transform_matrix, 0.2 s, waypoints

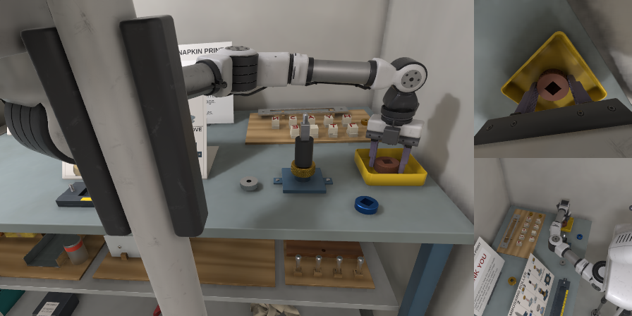R 575 -544 20, 0 -1 -100, -48 -87 1, 57. Base. Camera -75 -261 407, 87 13 -48, 11 -99 -7
matrix: 0.875 -0.485 0.003 0.575 -0.485 -0.875 -0.009 -0.544 0.007 0.006 -1.000 0.020; gripper: 0.057
base: 0.000 0.000 0.000

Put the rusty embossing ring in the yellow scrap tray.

matrix: 0.875 -0.485 0.003 0.575 -0.485 -0.875 -0.002 -0.544 0.004 0.000 -1.000 0.020; gripper: 0.070
